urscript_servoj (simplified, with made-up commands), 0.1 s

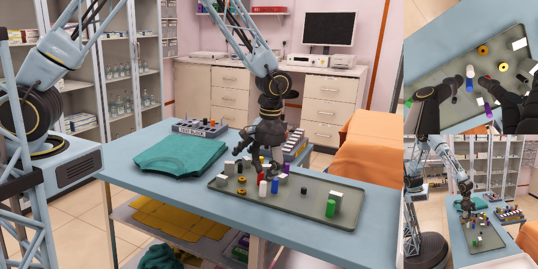R joints 53 35 4 108 0 38 -106, 484 -473 96, 4 3 -100, 55 83 5, 30, tips 0 -27 176, 30 124 157, 0 25 178, -30 123 159. Torso joints 505. Base. Camera -392 -756 537, 81 47 -34, 50 -86 0
servoj([0.9184, 0.6063, 0.0740, 1.8786, 0.0076, 0.6582, -1.8504])
rq_move(206)
set_thumb([0.000, -0.027, 0.176])
set_index([0.030, 0.124, 0.157])
set_middle([0.000, 0.025, 0.178])
set_ring([-0.030, 0.123, 0.159])
set_torso([0.505])
set_base([0.000, 0.000, 0.0000])

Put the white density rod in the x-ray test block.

servoj([0.9082, 0.6336, 0.0668, 1.8723, 0.0037, 0.6486, -1.8348])
set_ring([-0.030, 0.125, 0.157])
set_base([0.000, 0.000, 0.0004])
